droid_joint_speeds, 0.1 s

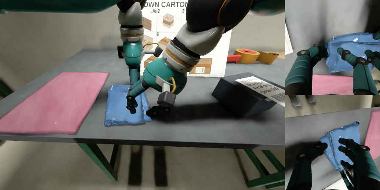R joints 81 52 -89 119 66 -48 14, 377 -35 25, 10 39 -91, 22 89 41, 28, tips 0 -21 145, 12 24 147, -12 23 147. L joints 81 20 -67 73 71 -88 62, 486 -20 28, 0 1 -100, -100 8 0, 24, tips 0 21 145, 12 -19 147, -12 -20 147. Torso joints 474. Base. Head -7 40. Camera 192 -10 235, 76 -9 -65, -12 -99 0

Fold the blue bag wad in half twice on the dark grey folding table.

[0.00, 0.00, 0.00, 0.00, 0.00, 0.00, 0.00, 0.74, 0.000, 0.000, 0.000, 0.000, 0.000, 0.000, 0.000, 0.000, 0.000, 0.00, 0.00, 0.00, 0.00, 0.00, 0.00, 0.00, 0.90, 0.000, -0.015, 0.000, 0.000, 0.000, 0.000, 0.000, 0.000, 0.000, 0.000, 0.000, 0.000, 0.00, 0.00, 0.00]
